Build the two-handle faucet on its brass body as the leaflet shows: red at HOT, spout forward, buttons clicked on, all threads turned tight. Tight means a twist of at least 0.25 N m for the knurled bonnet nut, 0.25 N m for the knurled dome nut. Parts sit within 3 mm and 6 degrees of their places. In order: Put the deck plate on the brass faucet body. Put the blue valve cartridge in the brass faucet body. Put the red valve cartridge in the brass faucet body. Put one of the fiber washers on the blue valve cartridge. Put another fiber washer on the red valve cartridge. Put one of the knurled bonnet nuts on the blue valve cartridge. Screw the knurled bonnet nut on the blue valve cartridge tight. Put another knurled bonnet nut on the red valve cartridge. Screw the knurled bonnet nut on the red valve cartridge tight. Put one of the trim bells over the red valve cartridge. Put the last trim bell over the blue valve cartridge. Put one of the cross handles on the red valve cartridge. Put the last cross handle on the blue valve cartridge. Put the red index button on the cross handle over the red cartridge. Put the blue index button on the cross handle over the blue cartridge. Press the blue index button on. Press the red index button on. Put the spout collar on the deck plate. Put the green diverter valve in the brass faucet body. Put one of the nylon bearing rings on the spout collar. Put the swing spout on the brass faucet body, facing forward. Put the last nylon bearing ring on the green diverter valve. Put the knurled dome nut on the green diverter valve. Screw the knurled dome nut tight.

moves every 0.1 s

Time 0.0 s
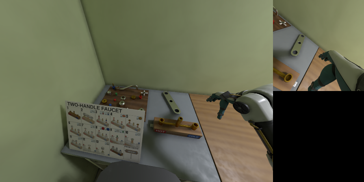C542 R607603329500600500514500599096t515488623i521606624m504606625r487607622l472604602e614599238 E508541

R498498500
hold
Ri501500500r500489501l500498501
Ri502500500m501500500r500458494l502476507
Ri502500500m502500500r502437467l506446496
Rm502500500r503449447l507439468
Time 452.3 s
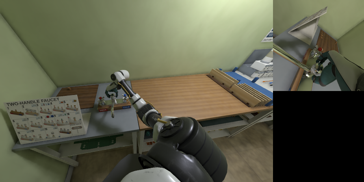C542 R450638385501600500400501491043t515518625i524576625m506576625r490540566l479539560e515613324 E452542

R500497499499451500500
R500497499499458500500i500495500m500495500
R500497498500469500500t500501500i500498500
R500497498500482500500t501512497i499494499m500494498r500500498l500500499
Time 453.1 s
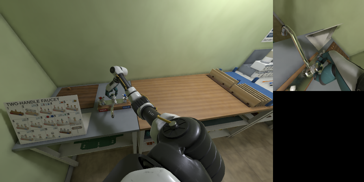C542 R451638385501600499406500465028t514526624i524570625m506568624r490540562l479539557e507603330 E452542

R500497497501546500500t504519495l501500498
R500498498500551500500t504517496i499490498m500492498r500500497l500500498
R499498498500553500500t504515496i499492498m500494498l500500498
R499498498501553500500t504513497i499493499m500495499r500500497l500500498
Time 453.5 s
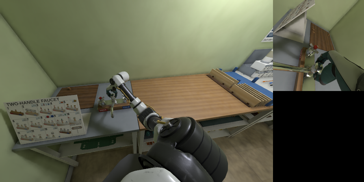C542 R450638385501600499408501539028t514525624i524569625m506568625r491540559l479540554e516617320 E452542

R499498498501554500500t504511498i499494499m500496499l500501498
R499498499501553500500t504510498m500497499r499501498l500501498
R498498499500553500500t503509498i499495499
R498498499500553499500t503508498m500498499l500501499
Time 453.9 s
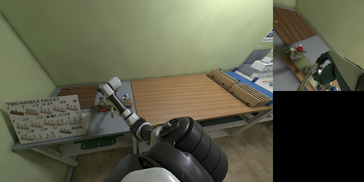C542 R451638385499600499464501593029t514524624i524569625m506568625r490541557l479541552e505624307 E452542

R499498499500553499500i499496499r500502499
R499498499501553499500t504508499m500499500
R498498499500553498500t504511498m500498500
R498497500500552499500t505513497i499495499m500497499
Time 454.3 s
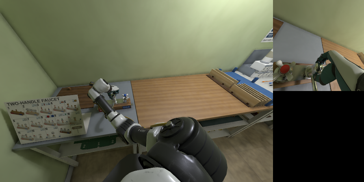C542 R451638386499600499533501595030t514524624i524569625m506568625r490542556l478541551e488619303 E452542

R499497500500548499500
R499497500500543499500t504509498i500496499m500498499
R499497500500532499500t501503500i500499500m500499500
R499496500500521499500t500499500i500502500m500502500
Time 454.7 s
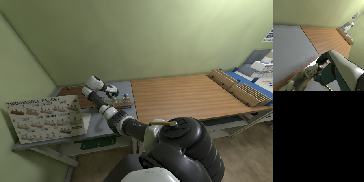C542 R451638386500600500584500555031t512523624i524569625m506568625r490543556l478541551e478607309 E452542

R500497500500510499500t501497500i500504500m500504500
R500497499t502495500i500506500m500506500
Rt503495500i500506500m500506501r500499504l500499504
Rt503496500l500499503
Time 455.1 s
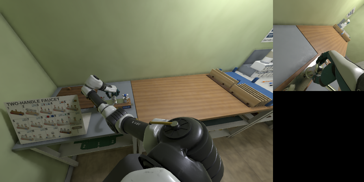C542 R451638386500600500587500550043t514517624i524575625m506575625r490542558l478541553e477605310 E452542

Rt501499500r500497504l501498504
Rm500501500r500499505l501499504
R499498498t500501500r500499505l500499504
R499499498r500501503l500500503
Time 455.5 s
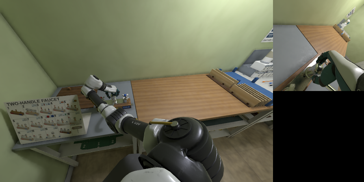C542 R451637385500600500586500550044t515517624i524576625m506576625r490540564l478539558e477604310 E452542

Rr500500502l500500502
hold
hold
R500498498500493500500
R500498498500484500500
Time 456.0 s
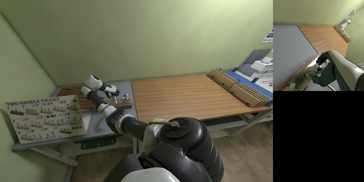C542 R450638385500600500584500554044t515517624i524576625m506576625r490540566l479539559e477605309 E452542

R500499498500473500500
R501499499500463500500
R501498499500456500500
R500498499500452500500
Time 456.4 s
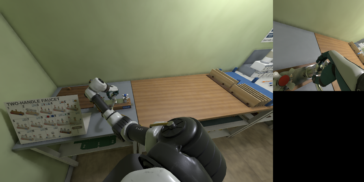C542 R450638385500600499546501589044t515517624i524576625m506576625r490540566l479539559e485616304 E452542

R500498498500449500500
R501498498501448500500
R500498499501449501500
R500499499500449501500
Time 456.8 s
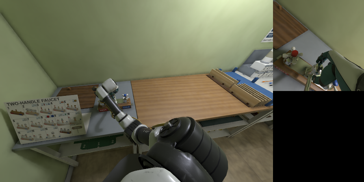C542 R450638386500600500471500596044t515517624i524576625m506576625r490540566l479539559e500624304 E452542

R500499499499449500500
R500498498499451500500t500505500i500495500m500495500
R500498499500454500500
R500498499500458501500t500505500i500495500m500495500
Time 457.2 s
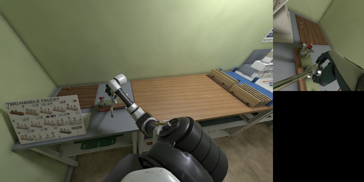C542 R450638385501600501414500552037t515520624i524573625m506573625r490540566l479539559e514620315 E452542

R500498499499468501500t500504500i500495500m500495500
R501498499499481500500t500504499i500499499m500498499
R501498499499497500500t500515497i499495499m500494498r500500498l500500498
R500498500499512500500t501522494i499492498m500492497r500500497l501500497
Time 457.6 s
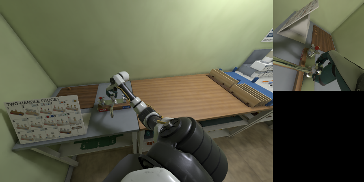C542 R450638385500600500403500524032t516523624i523569625m506569625r490540565l478539559e517616320 E452542

R499498499500526500500t500522494i499490498m500491497
R499498499500538500500t501523493m499490496r500500497l501501497
R499498500500545500500t502523493i499489497m499488496r500500497
R500498500500550500500t503522494i499490498m499489497l500500498
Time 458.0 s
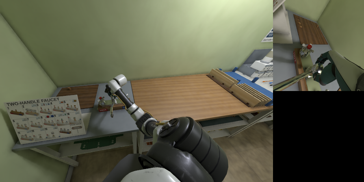C542 R450638385500600499427500568029t515524624i524567625m506568625r490540561l479540555e512622312 E452542

R500498500500552499500t503520495i499491498m500490497r500500497l500500498
R500498500500553499500t503518495i498492498m500491497l500500498
R500498499500552499500t502516496i499494498m500493497r500501497l500501498
R500498499501552499500t502514497i499495499m500494498l500501498
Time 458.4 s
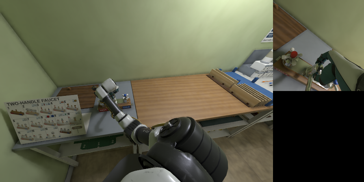C542 R450638385499600499485501599029t515524624i524567625m506568625r490540559l479540553e496623303 E452542

R500498499501552499500t502512497i499496499m500495498
R500498499500552499500t503512498r499501499l500501499
R500498499500549499500l500501499
R500497499500543499500t503509498i499497499m500495499
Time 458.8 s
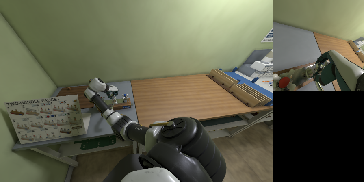C542 R450638386500600500564501577030t515523624i524568625m507569625r490541557l478541551e482613306 E452542

R500497498500532499500t501503500i500499500m500499500r501500500
R500497498500520500500t500499500i500501500m500501500l500499501
R501498498500504500500t500496500i500503500m500503500
R501498497500488500500t500495500i500505500m500504500
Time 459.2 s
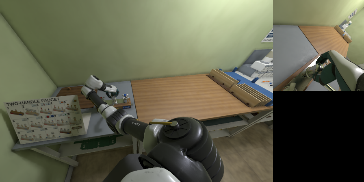C542 R451638385500600500584500554033t515522624i524569625m507571625r491541557l478541552e478606309 E452542

R500498497500473500500t500494500i500507500m500506500r499500503l500500502
R500498498500462500500t500497500m500504500r499499504l501498503
R501499499500455500500r499499507l501499505
R500499499500451500500
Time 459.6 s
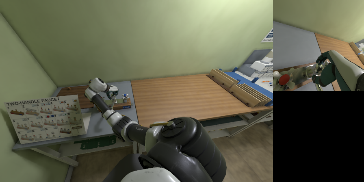C542 R451638385500600499545501589044t515517624i524576625m507576625r490540561l478539555e486616304 E452542

R500498499501449500500r500500504l500500503
R500498499501449500500r500500502
R500498499500449500500r500500502l500500502
R500498499500449500500
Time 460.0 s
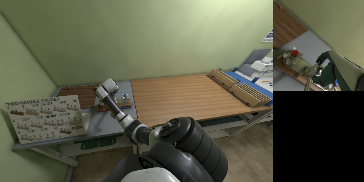C542 R450638386501600500470500595044t515517624i524576625m507576625r490540565l478539558e500624305 E452542

R500499498500449500500
R500499498499449500500
R500498499499448501500
R501497499499449501500
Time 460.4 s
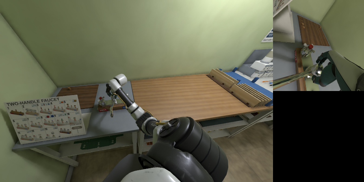C542 R450638385501600500412501547044t515517624i524576625m507576625r490540566l478540559e515620316 E452542

R501498499499449500500
R500498499499449500500
R500498499499453501500
R500497499499458501500t500506500i500495500m500494500
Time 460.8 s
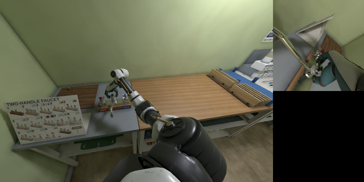C542 R450638385500600500403500474044t515517624i524576625m507576625r490540566l478540559e511608327 E452542

R500497498500468500500t500512500i500489500m500488500
R500497498500479500500t500512500i500489500m500488500
R501498498500489500500t500502499i500501500m500500499
Rt501516495i499496498m499496497r500500498l501500499
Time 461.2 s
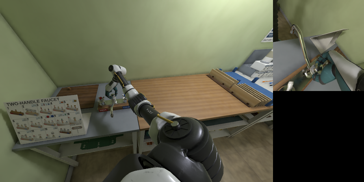C542 R450638385500600499418500443032t516522625i524570626m507568626r490540566l478540559e502599332 E452542

Rt502530489i498489496m499489494r500500497l501500497
Rt503535486i498484495m499484493
R499497498500501500500t503533487r500500497
R499497498501507500500t503534487i498482495m500482493r500500497l501500498
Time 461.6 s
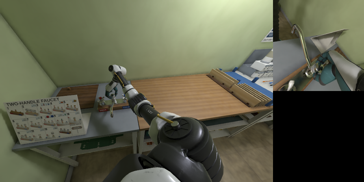C542 R450638385500600499418500443028t516526624i524569625m506569624r490540563l479540556e502599331 E452542

R499497498501516500500l501501498
R499497498500526500500r500500497l500500498
R500497498500532500500t503535486l500500498
R500497498500535500500i497484495r500501497l500500498
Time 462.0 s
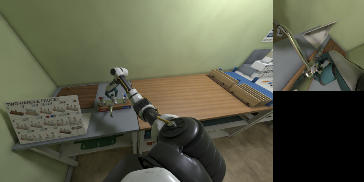C542 R450638385501600500405500469028t515525624i524568625m507568625r490540560l479540554e511608327 E452542

R499497498500536500500
R499497499501536500500
R499497499501536500500m498483493r500501498l500501499
R499497499501536501500
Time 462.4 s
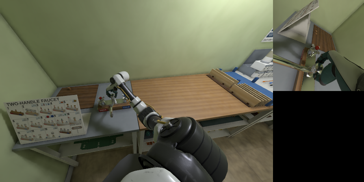C542 R450638385501600500404501528028t514525624i524568625m507568625r490541558l479540552e516617320 E452542

R499497499500536500500
R499497499500537500500t505536486r499501499l500501499
R499497499501537500500
R499497500501536499500
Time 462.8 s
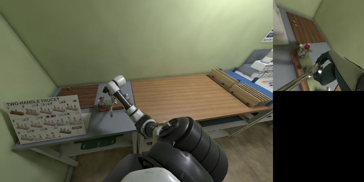C542 R450638385499600500433500574028t514525624i524568625m506568625r490542556l478542551e511623310 E452542

R499497500500536499500
R499497500500536499500
R500497500500535499500
R500497499501528499500
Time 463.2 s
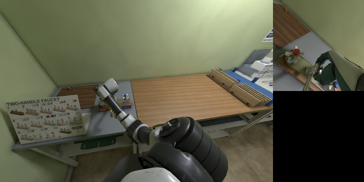C542 R450638385499600499480501598028t513525624i524568625m506568625r490542556l478542551e499624304 E452542

R500497499501521499500
R500497500500518499500t508536486m500482493r500501500
R501497500500517500500
R501497499500517500500
